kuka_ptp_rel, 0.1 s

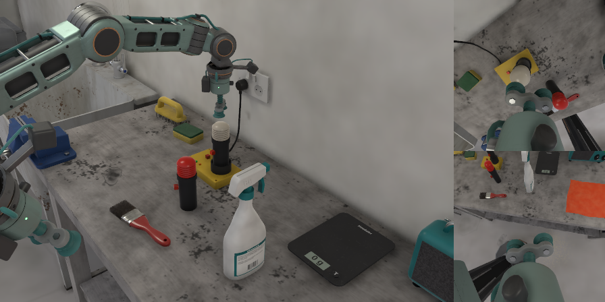R joints 139 24 76 121 44 -20 134, 419 21 393, 23 48 -85, 93 -37 4, 40. L joints 121 41 -31 43 -22 -69 152, 526 726 234, 0 0 -100, 1 -100 0, 40. Torso joints 776. Camera 685 -374 774, -11 85 -51, 99 13 0

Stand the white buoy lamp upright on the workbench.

L: PTP_REL {A1 -0.34, A2 0.03, A3 0.03, A4 0.39, A5 0.04, A6 0.67, A7 -0.10}
